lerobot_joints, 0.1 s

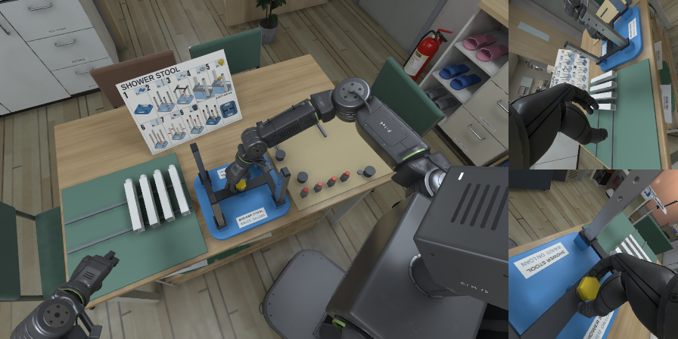R joints 91 29 -113 89 101 -43 -21, 522 -56 851, -5 -18 -98, 26 95 -19, 48, tips 13 9 105, 20 70 105, 5 70 106, -8 34 55, -18 32 49. L joints 63 64 -49 78 102 -71 -74, 579 389 991, 33 11 -94, -28 96 1, 35, tips 13 -16 105, 20 -63 106, 5 -63 106, -8 -34 56, -18 -33 50. Torso joints 699. Base. Camera 254 223 1683, 28 -37 -88, -78 -63 2
{"right_j1.pos": 91.0, "right_j2.pos": 29.2, "right_j3.pos": -112.6, "right_j4.pos": 88.9, "right_j5.pos": 101.1, "right_j6.pos": -43.0, "right_j7.pos": -21.1, "right_grip.pos": 60, "right_thumb_x.pos": 12.6, "right_thumb_y.pos": 8.8, "right_thumb_z.pos": 104.7, "right_index_x.pos": 20.0, "right_index_y.pos": 69.7, "right_index_z.pos": 105.5, "right_middle_x.pos": 5.1, "right_middle_y.pos": 69.6, "right_middle_z.pos": 105.6, "right_ring_x.pos": -8.0, "right_ring_y.pos": 33.9, "right_ring_z.pos": 55.3, "right_little_x.pos": -17.5, "right_little_y.pos": 32.4, "right_little_z.pos": 48.8, "left_j1.pos": 62.9, "left_j2.pos": 64.2, "left_j3.pos": -49.1, "left_j4.pos": 78.1, "left_j5.pos": 101.5, "left_j6.pos": -71.5, "left_j7.pos": -73.9, "left_grip.pos": 43, "left_thumb_x.pos": 12.8, "left_thumb_y.pos": -15.6, "left_thumb_z.pos": 104.8, "left_index_x.pos": 20.4, "left_index_y.pos": -62.7, "left_index_z.pos": 105.5, "left_middle_x.pos": 5.2, "left_middle_y.pos": -63.0, "left_middle_z.pos": 105.9, "left_ring_x.pos": -8.1, "left_ring_y.pos": -34.1, "left_ring_z.pos": 55.5, "left_little_x.pos": -18.0, "left_little_y.pos": -32.9, "left_little_z.pos": 50.1, "t1.pos": 698.8, "forward.pos": 0.0, "left.pos": 0.0, "turn_left.pos": 0.0}

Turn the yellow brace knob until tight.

{"right_j1.pos": 84.1, "right_j2.pos": 25.0, "right_j3.pos": -102.5, "right_j4.pos": 76.1, "right_j5.pos": 114.4, "right_j6.pos": -62.0, "right_j7.pos": -69.2, "right_grip.pos": 47, "right_thumb_x.pos": 12.6, "right_thumb_y.pos": 15.8, "right_thumb_z.pos": 104.7, "right_index_x.pos": 20.0, "right_index_y.pos": 61.7, "right_index_z.pos": 105.5, "right_middle_x.pos": 5.1, "right_middle_y.pos": 64.6, "right_middle_z.pos": 105.6, "right_ring_x.pos": -8.0, "right_ring_y.pos": 33.9, "right_ring_z.pos": 55.3, "right_little_x.pos": -18.0, "right_little_y.pos": 32.4, "right_little_z.pos": 50.5, "left_j1.pos": 62.7, "left_j2.pos": 64.2, "left_j3.pos": -49.1, "left_j4.pos": 78.1, "left_j5.pos": 101.6, "left_j6.pos": -71.4, "left_j7.pos": -74.1, "left_grip.pos": 43, "left_thumb_x.pos": 12.8, "left_thumb_y.pos": -15.7, "left_thumb_z.pos": 104.7, "left_index_x.pos": 20.4, "left_index_y.pos": -62.8, "left_index_z.pos": 105.5, "left_middle_x.pos": 5.2, "left_middle_y.pos": -63.0, "left_middle_z.pos": 105.9, "left_ring_x.pos": -8.1, "left_ring_y.pos": -34.2, "left_ring_z.pos": 55.3, "left_little_x.pos": -17.8, "left_little_y.pos": -33.0, "left_little_z.pos": 49.3, "t1.pos": 699.9, "forward.pos": 0.0, "left.pos": 0.0, "turn_left.pos": 0.0}
